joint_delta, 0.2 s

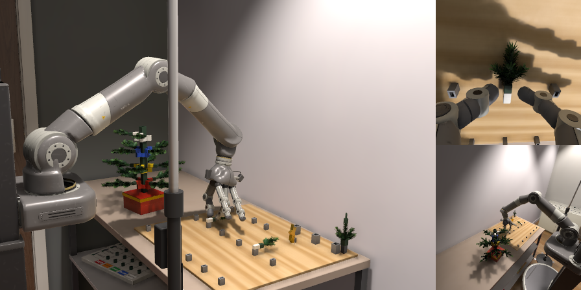R joints -9 54 4 79 -28 74 81, 633 100 818, -24 -10 -97, 9 -99 8, 25, tips 0 -25 176, 30 125 157, 0 23 178, -30 125 157. Torso joints 738. Base. Camera -204 -1408 1436, 48 85 -21, 87 -49 1

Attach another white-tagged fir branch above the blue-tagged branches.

R499510500499504487506492t500504500i500499501m500496500r500500500 B500500500
